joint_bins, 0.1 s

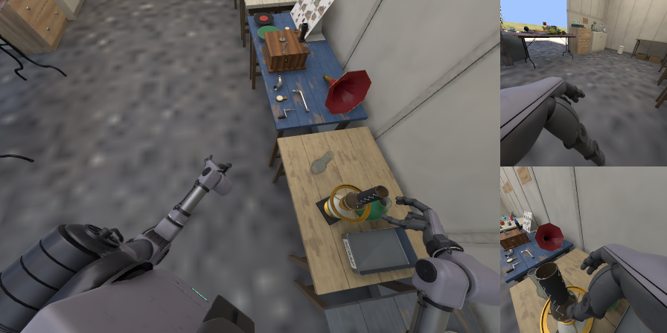R joints 3 38 119 43 -63 55, 531 -327 1035, 23 61 -76, 93 -36 -1, 70, tips 15 4 124, 24 89 126, 5 89 126, -11 40 66, -27 38 59. L joints -10 11 100 141 66 -56, 441 366 777, 64 10 -77, 12 -99 -3, 96, tips 15 12 123, 26 -105 124, 5 -106 125, -16 -106 122, -40 -102 103. Torso joints 508. Base. Camera 209 31 1597, 33 21 -92, 53 -85 0

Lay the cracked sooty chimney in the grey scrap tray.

129 121 127 124 125 125 184 128 129 128 128 128 128 128 128 128 128 128 128 128 128 128 128 128 128 128 128 128 255 128 128 128 128 128 128 128 128 128 128 128 128 128 128 128 128 128 128 128
